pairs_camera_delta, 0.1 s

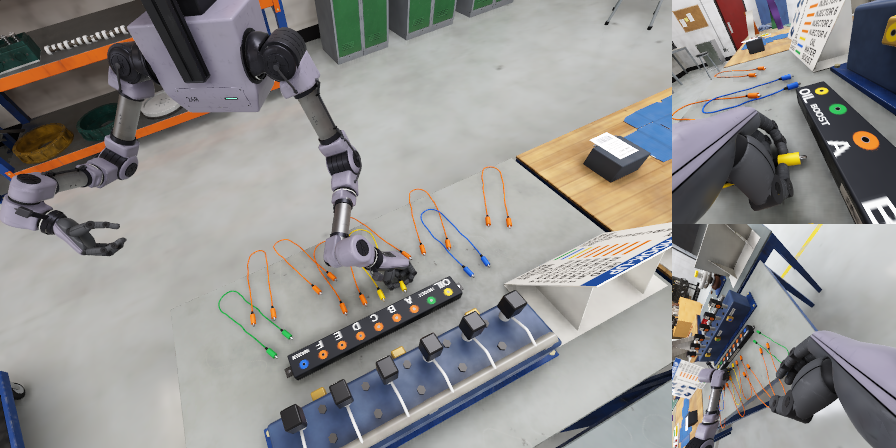R -587 27 863, 95 -22 23, 19 97 12, 24, tips 15 27 125, 22 66 126, 5 66 125, -13 67 122, -32 68 110. L 197 183 962, 29 80 52, -84 47 -26, 1, tips 14 -34 107, 22 -56 108, 5 -44 69, -11 -40 61, -27 -38 55. Base. Camera 893, -13 -60 -79

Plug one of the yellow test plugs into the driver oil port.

R: position x=+0 y=+0 z=+0 grip=+1 thumb thumb_x=+0 thumb_y=+0 thumb_z=+0 index index_x=+0 index_y=+0 index_z=+0 middle middle_x=+0 middle_y=+0 middle_z=+0 ring ring_x=+0 ring_y=+0 ring_z=+0 little little_x=+0 little_y=+0 little_z=+0 | L: position x=+0 y=+0 z=+1 rotation rx=-0.1 ry=+0.1 rz=+0.0 grip=-1 thumb thumb_x=+4 thumb_y=-13 thumb_z=-5 index index_x=-1 index_y=+12 index_z=-6 middle middle_x=+0 middle_y=+0 middle_z=-3 ring ring_x=+0 ring_y=+0 ring_z=-2 little little_x=+0 little_y=+0 little_z=-2 | base forward=+0 left=+0 turn_left=+0.0
